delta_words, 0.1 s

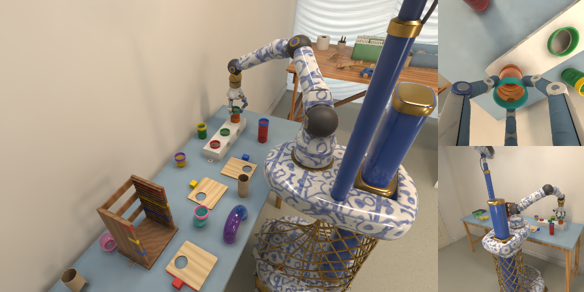R 51 779 1200, -1 100 0, -100 -1 5, 45, tips 0 -31 146, 25 15 146, -27 16 146. Base. Camera 903, -3 65 76, 100 5 0

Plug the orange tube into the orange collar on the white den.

R down 7 close 15t500516494i481489491m520488491 B500500500
